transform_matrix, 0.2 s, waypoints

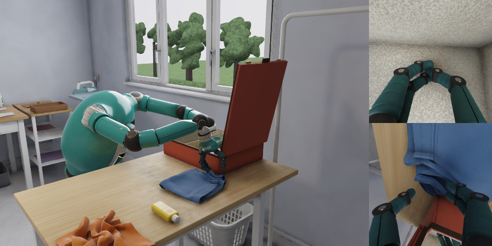R 707 -234 71, 28 13 -95, -95 20 -25, 61, tips 0 -40 146, 12 38 147, -12 38 147. L 723 -42 20, 47 -30 -83, -54 -84 -1, 0, tips 0 -2 141, 12 -3 144, -12 10 136. Base. Camera 951 -1545 624, -28 93 -25, 96 28 -1
right matrix: -0.163 -0.946 0.281 0.707 -0.970 0.205 0.128 -0.234 -0.178 -0.252 -0.951 0.071; gripper: 0.061; thumb: 0.000 -0.040 0.146; index: 0.012 0.038 0.147; middle: -0.012 0.038 0.147
left matrix: 0.695 -0.543 0.472 0.723 -0.455 -0.840 -0.297 -0.042 0.557 -0.009 -0.830 0.020; gripper: 0.000; thumb: 0.000 -0.002 0.141; index: 0.012 -0.003 0.144; middle: -0.012 0.010 0.136
base: 0.000 0.000 0.000

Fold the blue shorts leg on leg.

right matrix: -0.188 -0.953 0.239 0.708 -0.966 0.223 0.128 -0.236 -0.175 -0.207 -0.963 0.068; index: 0.012 0.038 0.146; middle: -0.012 0.037 0.147
left matrix: 0.706 -0.542 0.456 0.720 -0.467 -0.840 -0.276 -0.039 0.533 -0.018 -0.846 -0.008; gripper: 0.001; thumb: 0.000 -0.020 0.129; index: 0.012 0.012 0.136; middle: -0.012 0.015 0.137
